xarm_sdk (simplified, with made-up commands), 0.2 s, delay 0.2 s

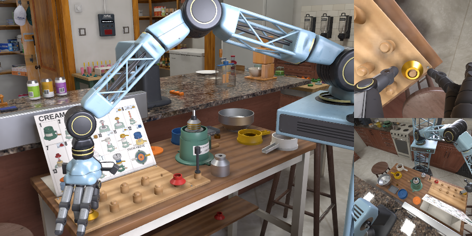R 539 686 31, -2 3 -100, -57 82 4, 74, tips 0 -50 176, 30 125 157, 0 47 178, -30 124 157. Base. Camera -263 1158 573, 65 -71 -28, -74 -67 -3
arm.set_servo_cartesian([538.6, 686.2, 30.7, 178.0, 0.2, -145.3])
arm.set_gripper_position(410)
arm.move_thumb(0.0, -49.6, 175.8)
arm.move_index(30.3, 124.7, 156.8)
arm.move_middle(0.0, 47.3, 177.9)
arm.move_ring(-30.3, 124.4, 157.2)
base.move(0.0, 0.0, 0.0)

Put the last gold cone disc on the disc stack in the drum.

arm.set_servo_cartesian([538.7, 686.1, 26.0, 178.0, 0.4, -145.3])
arm.set_gripper_position(369)
arm.move_thumb(0.0, -44.6, 175.8)
arm.move_index(30.3, 124.0, 157.3)
arm.move_middle(0.0, 42.3, 177.9)
arm.move_ring(-30.3, 124.3, 157.3)
base.move(-0.2, 0.0, 0.0)
